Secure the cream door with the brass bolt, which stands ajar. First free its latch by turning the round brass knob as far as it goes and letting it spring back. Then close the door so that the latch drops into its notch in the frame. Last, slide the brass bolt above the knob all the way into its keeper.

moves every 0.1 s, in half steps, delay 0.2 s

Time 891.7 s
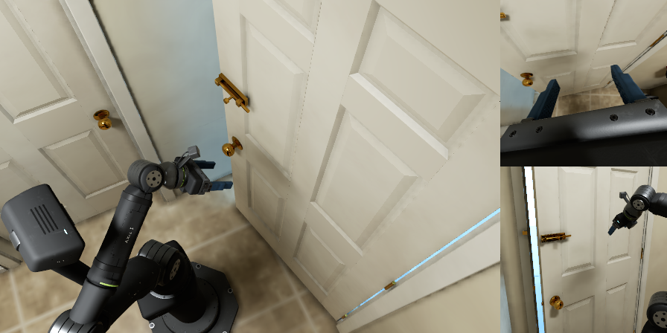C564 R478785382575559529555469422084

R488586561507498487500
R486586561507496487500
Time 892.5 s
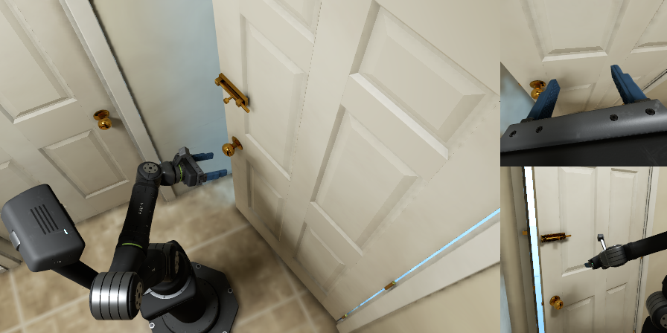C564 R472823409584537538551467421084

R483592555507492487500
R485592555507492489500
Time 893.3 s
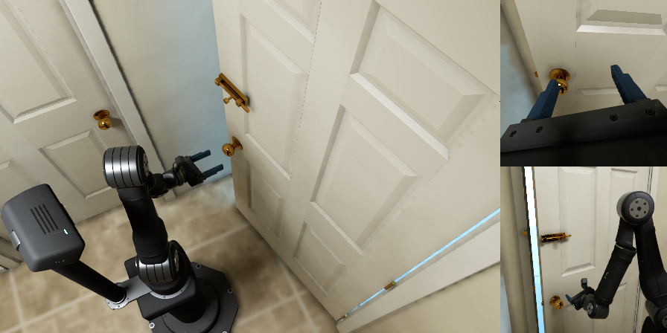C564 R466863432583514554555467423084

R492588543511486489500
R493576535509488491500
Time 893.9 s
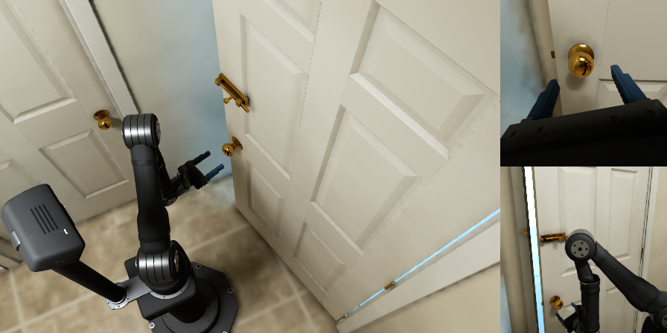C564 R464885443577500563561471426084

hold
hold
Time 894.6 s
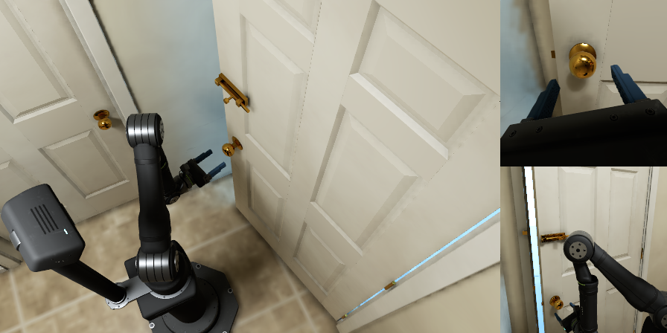C564 R467885447577500564561470426084

R545500536
R532500525
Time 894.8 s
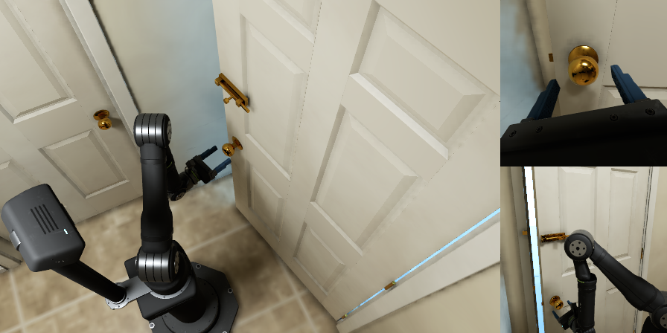C564 R473886452577500564561470427084

R519500516
R507500507
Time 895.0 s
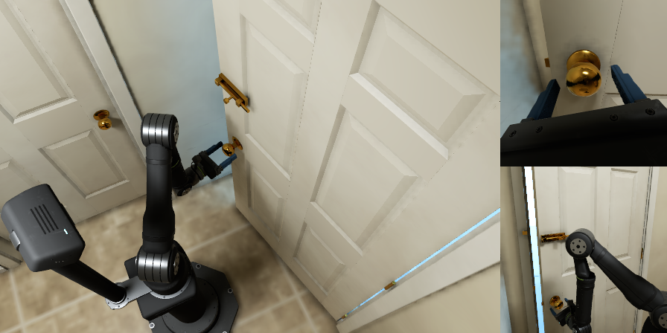C564 R478885456577500564561470427084

hold
R500500500
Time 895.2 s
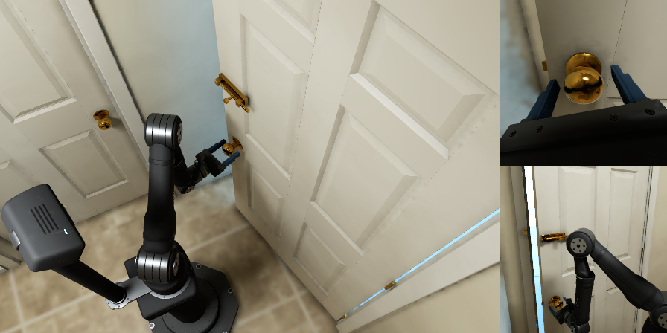C564 R479885457577500564561470427084

hold
R500500500500500500460
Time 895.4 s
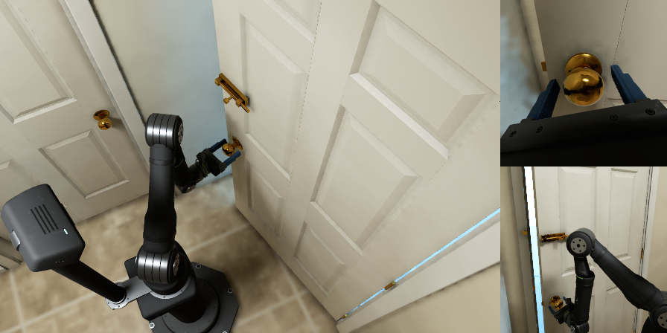C564 R479885457577500564561470427084

R500500500500500500460
R500500500500500500460
R500500500500500500460
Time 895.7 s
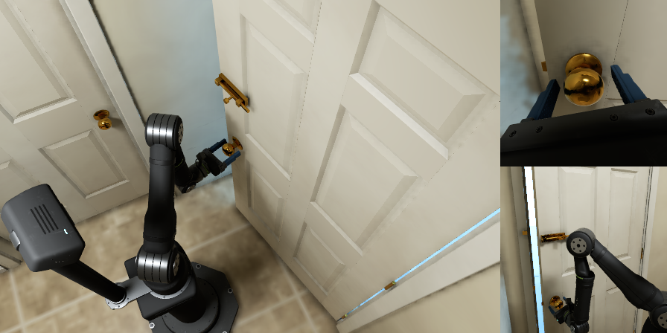C564 R479886457577500564561470427083

R500500500500500500460
R500500500500500500490
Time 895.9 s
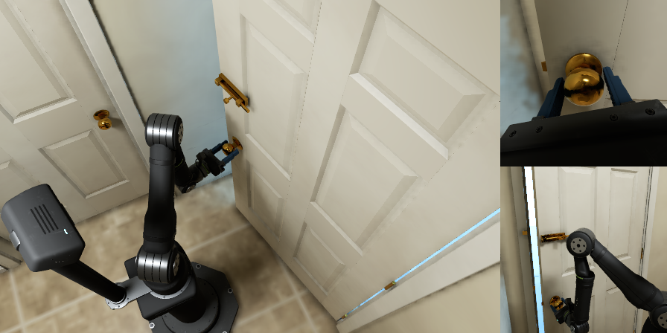C564 R479886457577500564561470427056

R500500500498500498490
R500500500483500486490
R500500500466500473500
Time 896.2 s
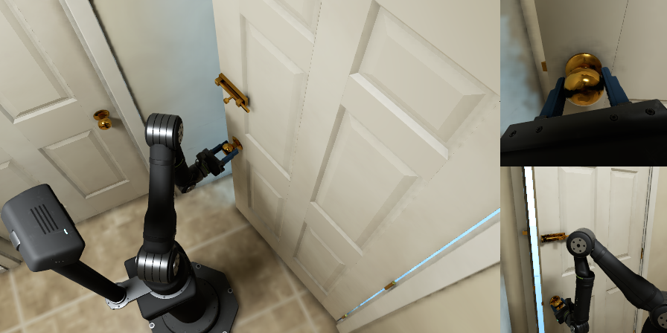C564 R479886457577500564561470427056

R500500500450500459500
R500500500437500448500
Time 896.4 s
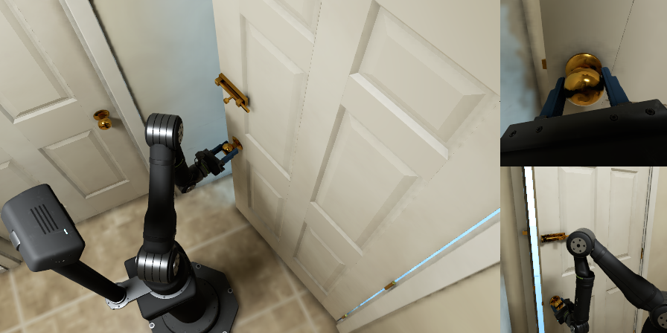C564 R479886457577500564557455431056

R500500500433500445500
R500500498435500448500
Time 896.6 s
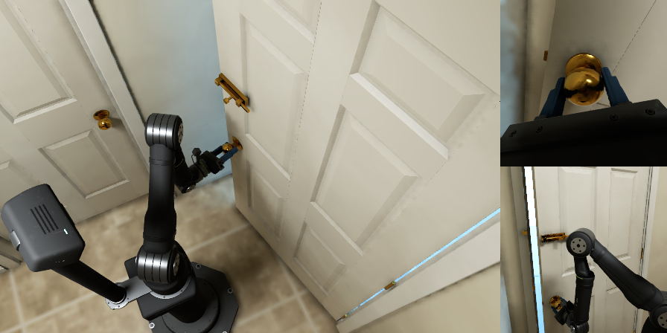C564 R479886457577500564546431445056

R500498498444500455500
R500498498453500461500
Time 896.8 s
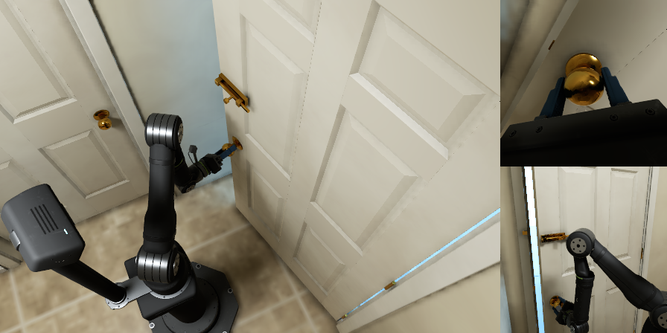C564 R479886457577500564530412464056

R502498498465500471500
R502498498474500479500
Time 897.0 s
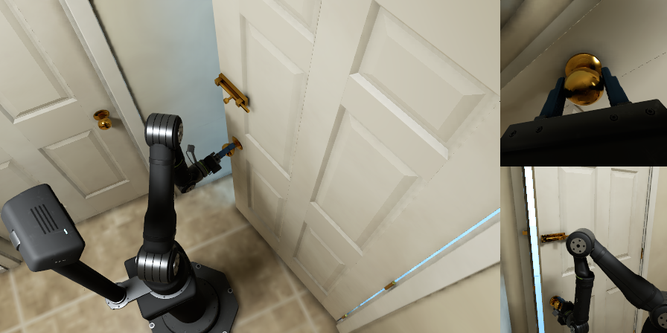C564 R479886457577500564517404479056

R502498498485500489500
hold
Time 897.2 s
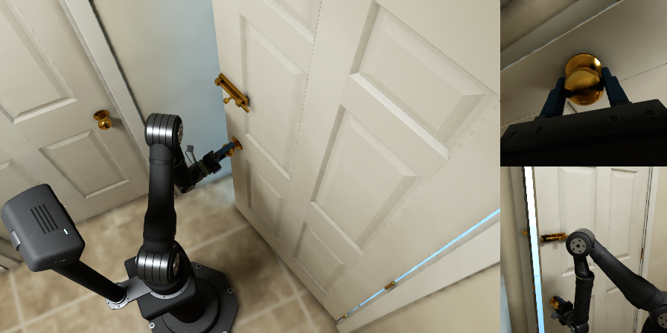C564 R479886457577500564510401488055

hold
R502498498496500498529
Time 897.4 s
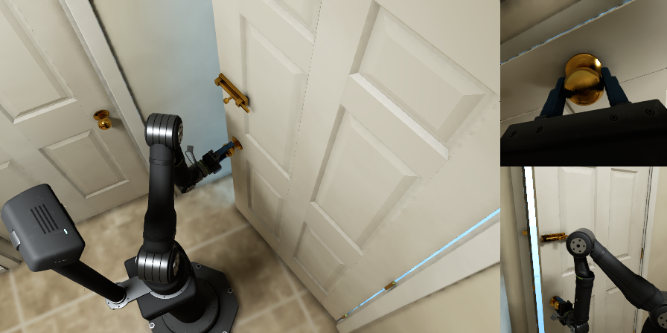C564 R479886457577500564509401490055

hold
hold
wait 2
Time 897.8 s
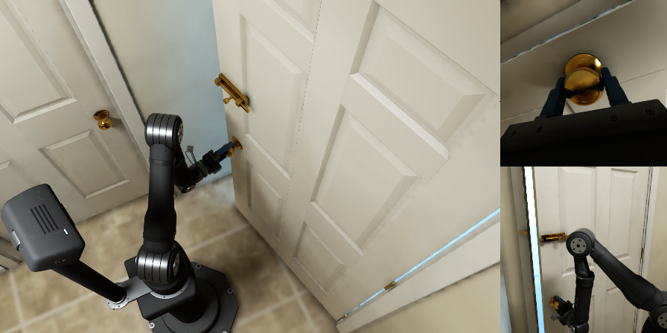C564 R479886457577500564509401490061

hold
R502500502
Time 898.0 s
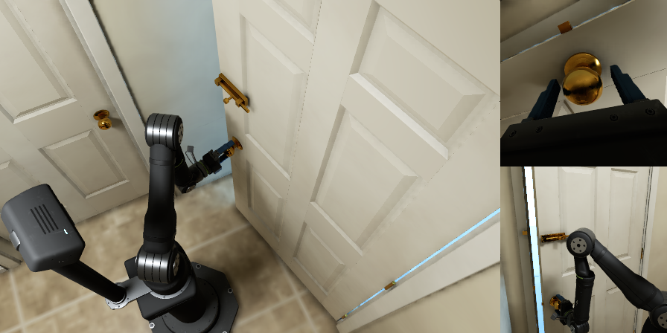C564 R479886457577500564508401491084

R507500509
R515500513
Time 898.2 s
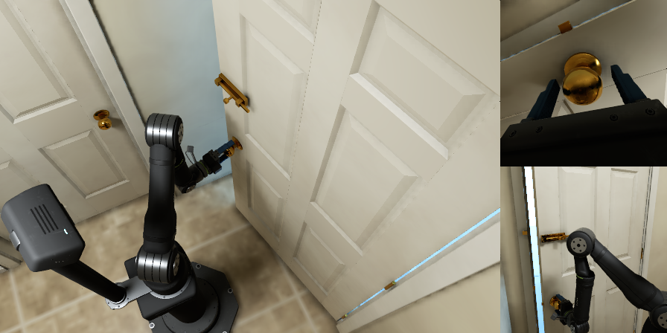C564 R480886457577500564508401491084

R522500518
R528500523500502500500
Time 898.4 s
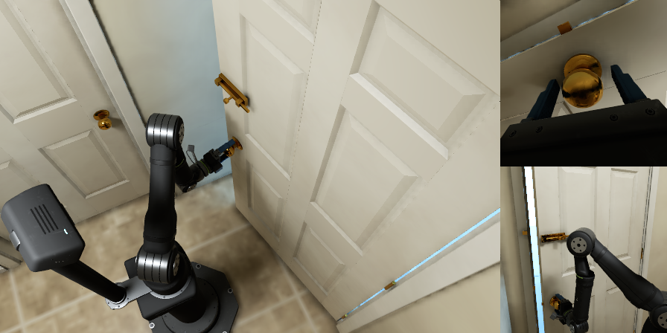C564 R481886459577500564508401491084

R536500527500504500500
R541502532500506500500
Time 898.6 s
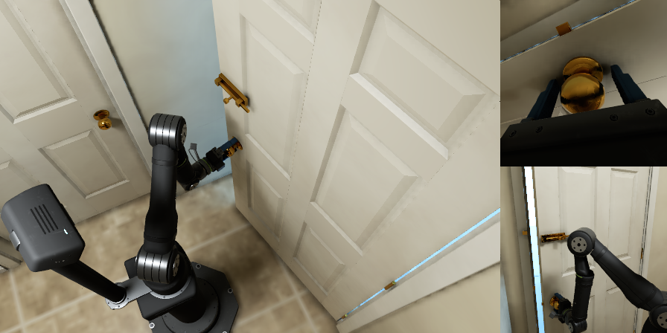C564 R484885461577500564508401491084

R551500539500510500500
R551500537500510502500
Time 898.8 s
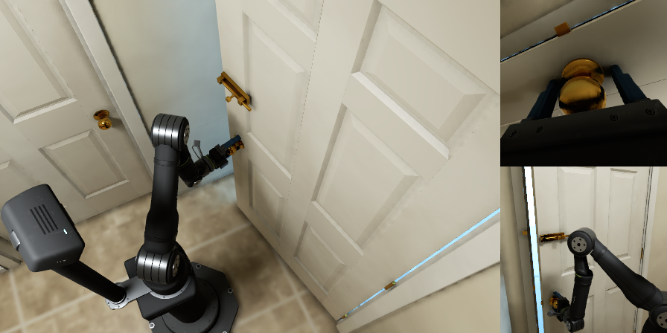C564 R489886465578500562507401491084

R555500537500510500500
R555500537500510500500
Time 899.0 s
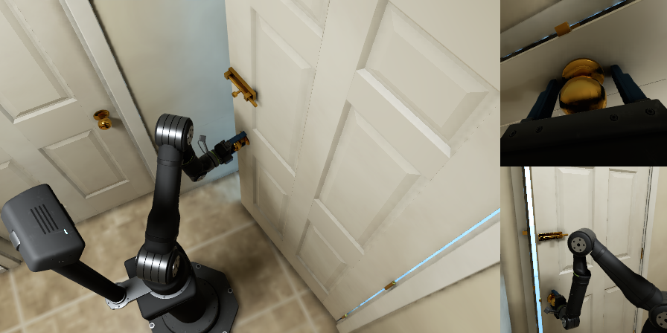C564 R494886469581500559507401490084

R555500537500510500500
R555500533500510500500
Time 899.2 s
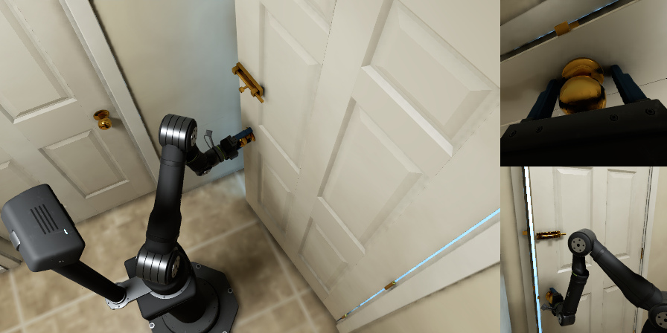C564 R500886473583500556507401490084

R555500531500510500500
R553500531500510502500
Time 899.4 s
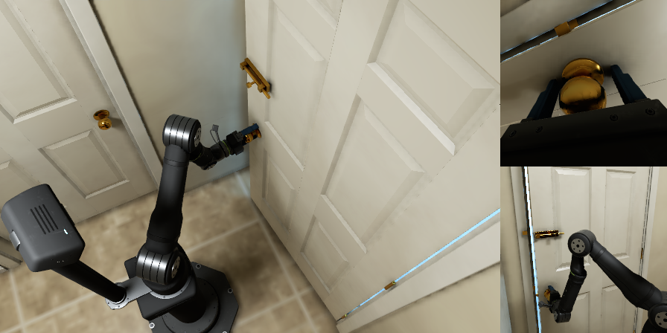C564 R506886477585500552506401490084

R553500529500508502500
R548500525500508500500
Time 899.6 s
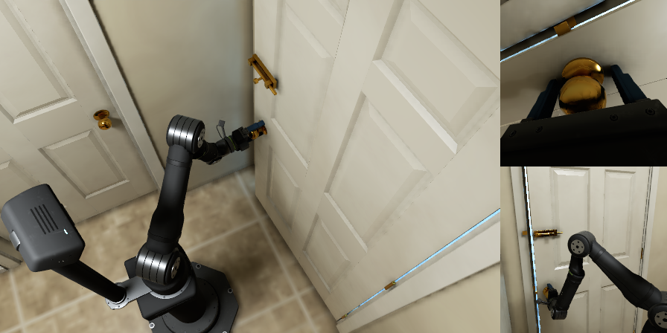C564 R514886482588500548506401490084

R542500520500508500500
R535500517500506500500
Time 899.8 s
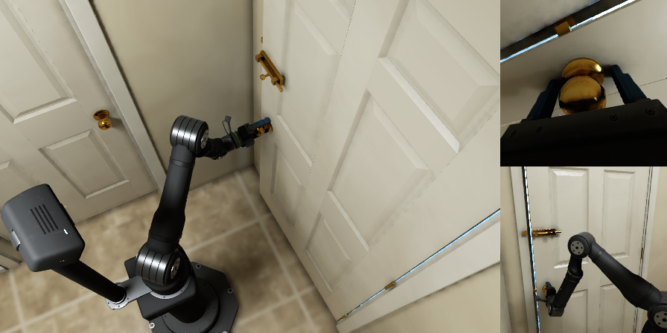C564 R518886484589500546506401490084

R527500513500504500500
R523500512
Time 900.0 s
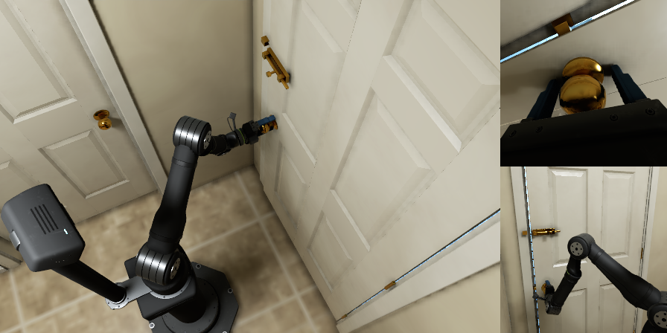C564 R522886486590500544505401489084

R521500510500502500500
R517500508500504500500
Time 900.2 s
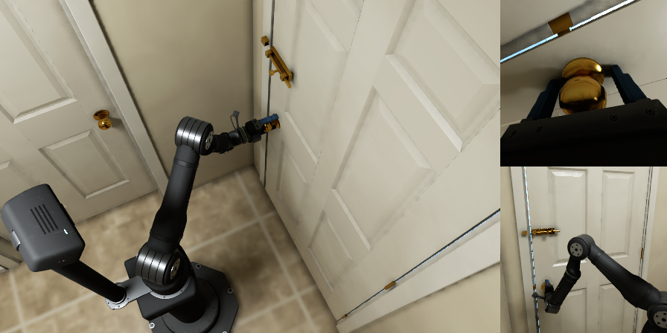C564 R524886487590500543505401489084

R514500505
R516500505
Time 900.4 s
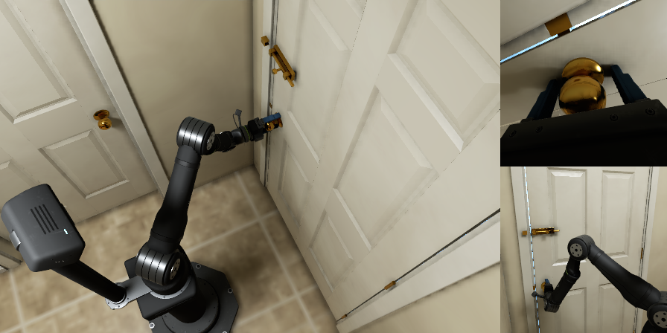C564 R526886488591500542505401489084

hold
hold
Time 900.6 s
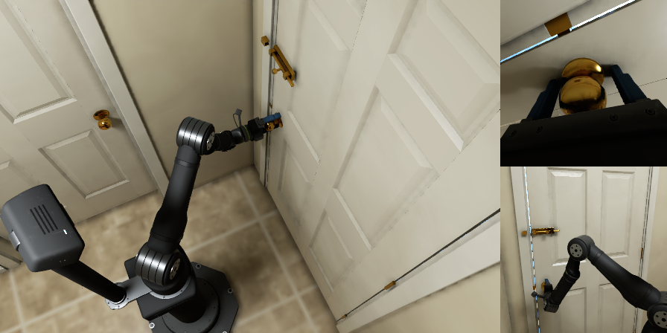C564 R526886488591500542505401489084

R494500497
R469500485
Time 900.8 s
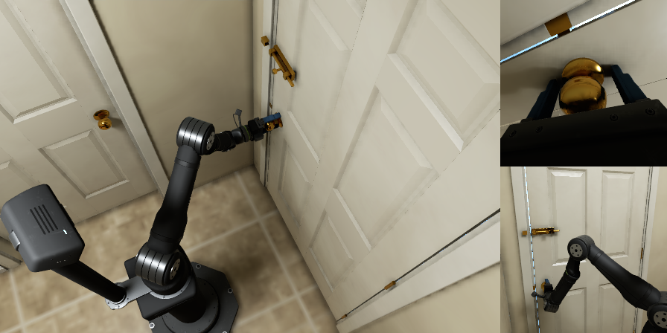C564 R526886488591500542505401489084

R436500472508502505500
R417498462515502509500
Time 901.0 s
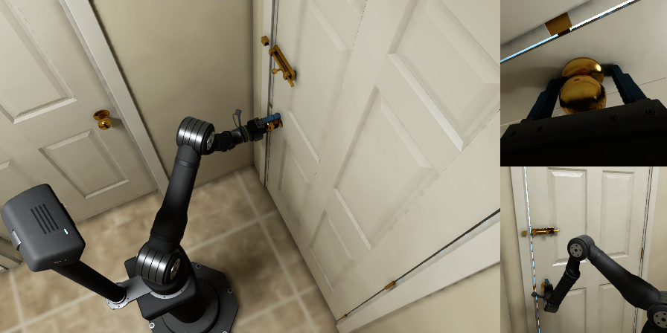C564 R521886485591500541506401488084

R415484460523502512500
R427468463529504515500
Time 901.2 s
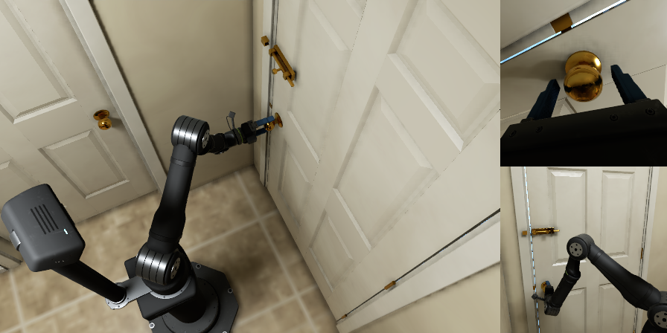C564 R514885482591501541508402483084

R448444473533504517500
R470424481532504519500
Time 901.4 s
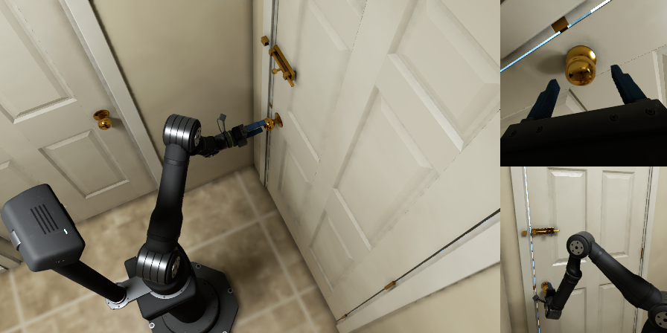C564 R506882478591502540514405473084

R487412487532504519500
R499410492533504517500
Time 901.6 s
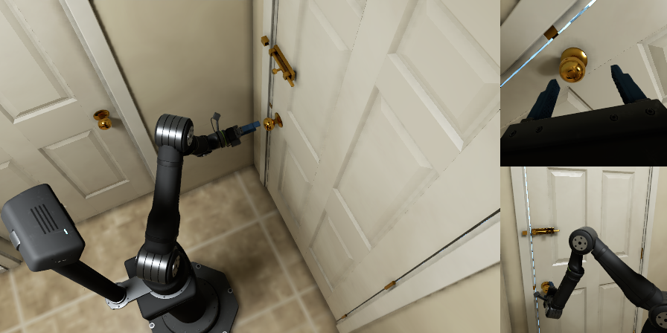C564 R503874476592504540520410462084

R505410494533502517500
R505408494533502517500
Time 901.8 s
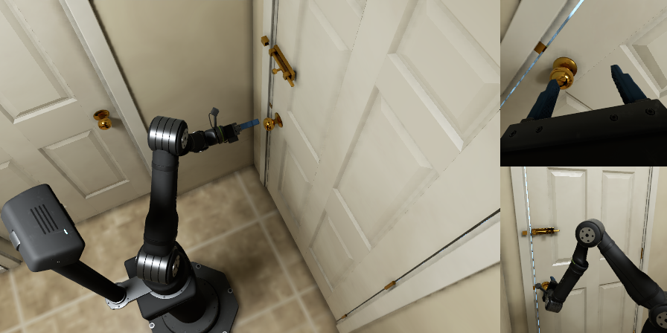C564 R502864475592505539525417451084

R505408494533504517500
R505410494533504517500
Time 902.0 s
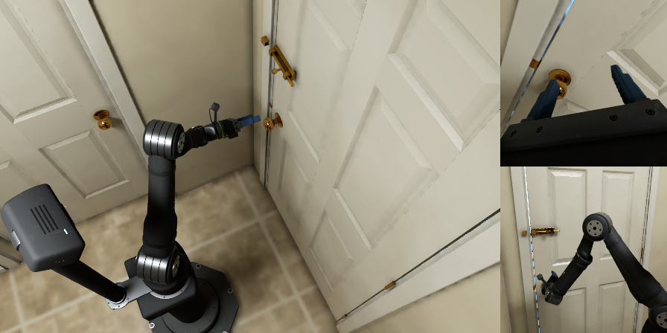C564 R503854474592507539531425441084

R506410497533502517500
R506410497533502517500
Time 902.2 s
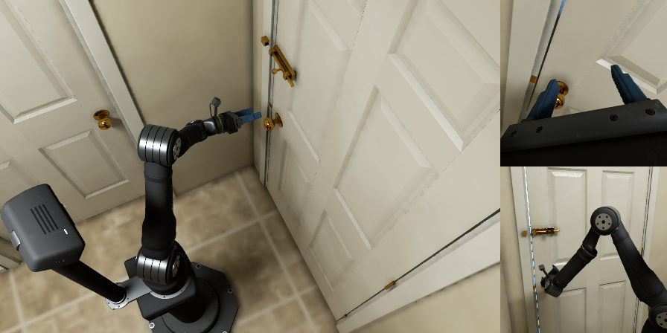C564 R503845474592508539534436432084

R504412496532502519500
R504410496532502519500
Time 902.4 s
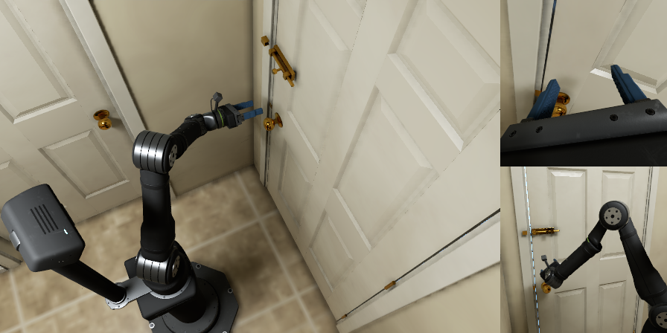C564 R504835473592510539538447424084

R504412496533502517500
R504412496533504517500
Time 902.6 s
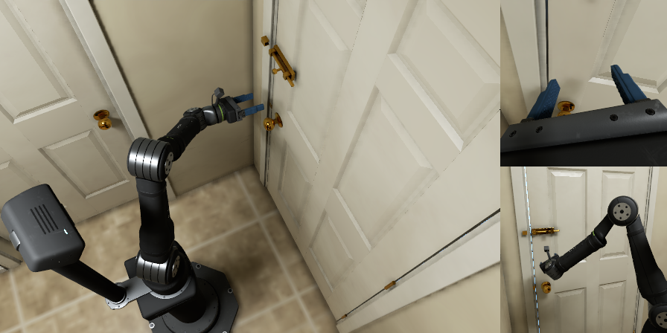C564 R504825473591512540541460418084

R505410494533504517500
R504412496531502517500
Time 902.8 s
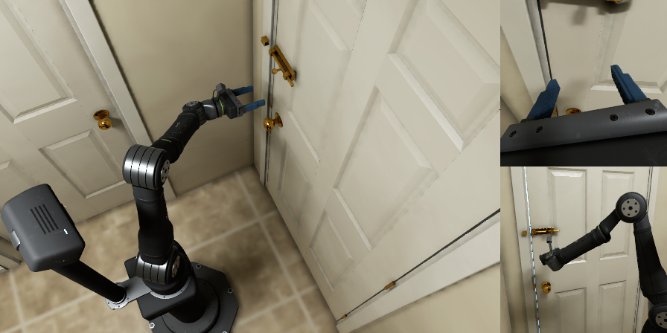C564 R505812472591513540542477412084

R504412496529502515500
R504416496523502512500
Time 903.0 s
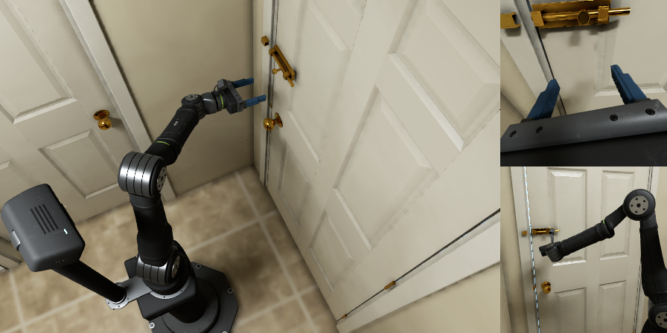C564 R505805472590514541543487410084

R504436496513500507500
R502456496
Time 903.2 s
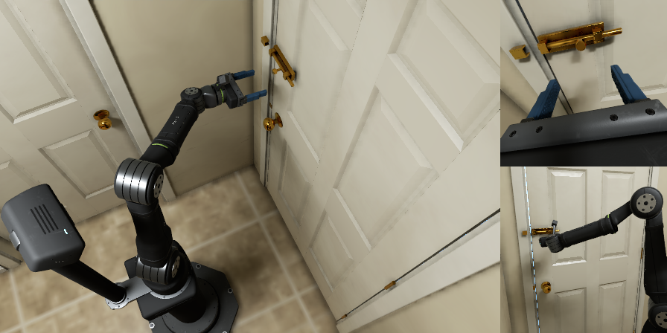C564 R506796472590515541542497409084

R500480500
hold
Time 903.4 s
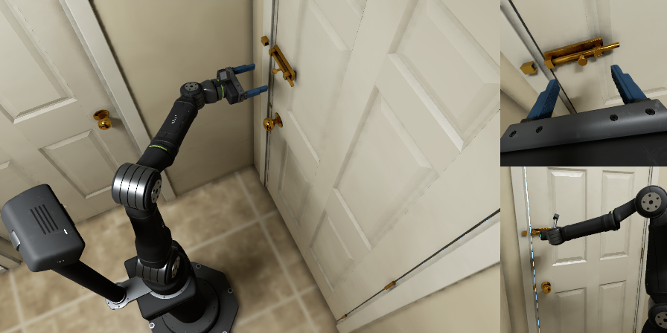C564 R506791471590515542542500409084

hold
hold
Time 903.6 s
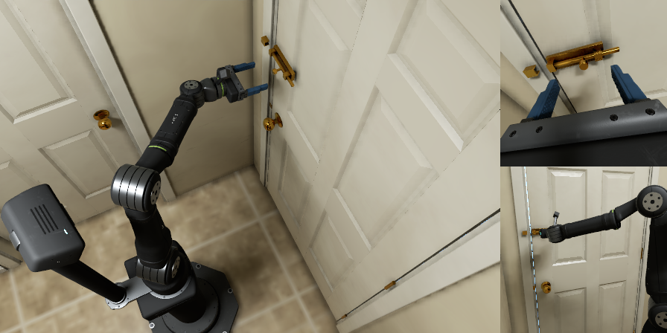C564 R506790471590515542542500409084

R512502505500500500460
R523504510
R537506516
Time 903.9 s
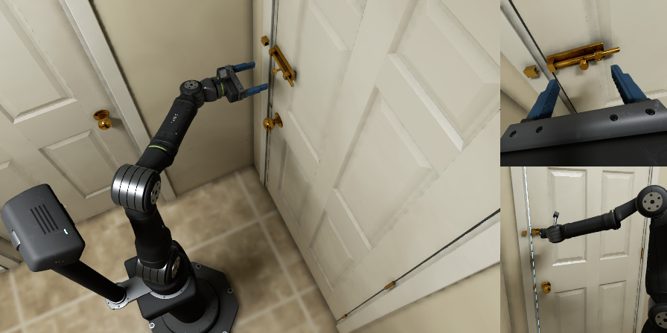C564 R506790471590515542543500409084

R544508518500502500500
R544508520
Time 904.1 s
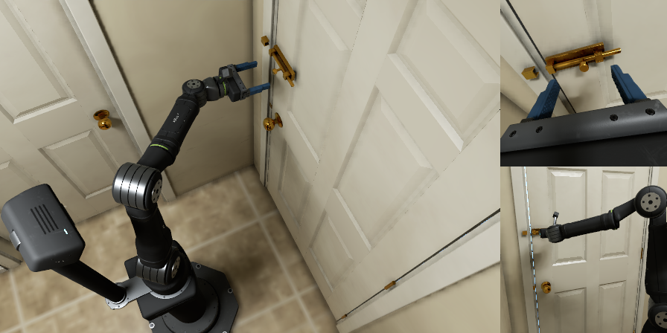C564 R509790473589515542543500409084

R537506516
R527504513
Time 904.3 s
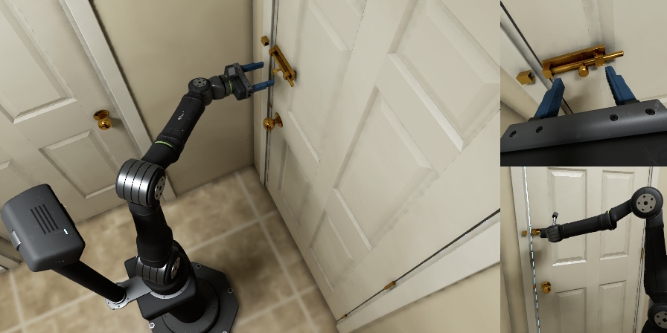C564 R515791475590515541542500409046

R515504507
hold
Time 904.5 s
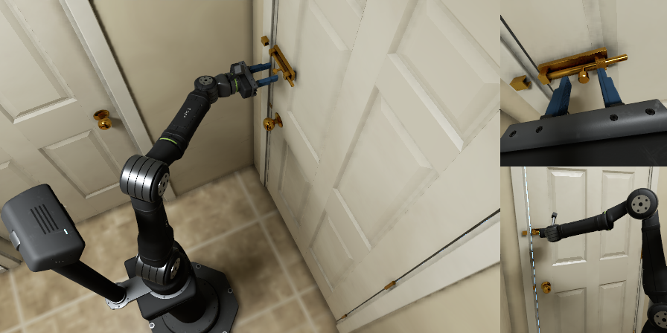C564 R518792477590515541542500409044

hold
hold
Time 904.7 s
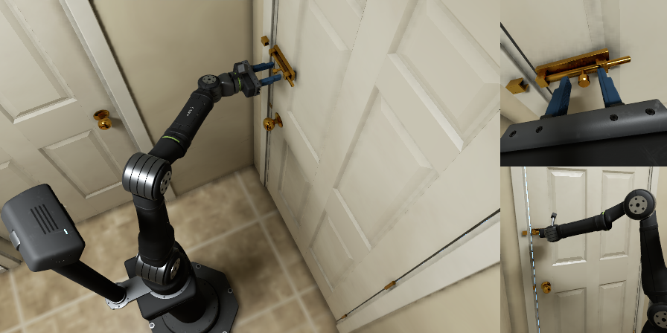C564 R520792477590515541542500409044

R500500500500500500460
R500500500500500500460
R500500500500500500460
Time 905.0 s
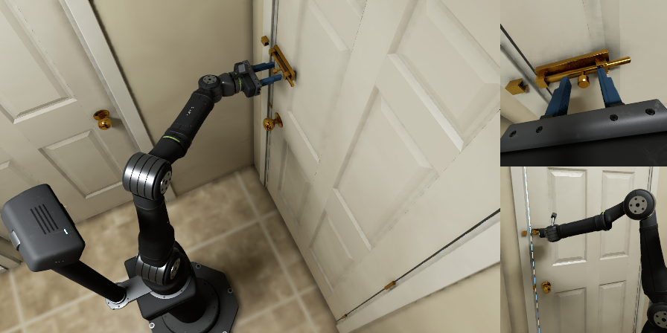C564 R520792477590515541542500409044

R500500500500500500460
R500500500500500500479
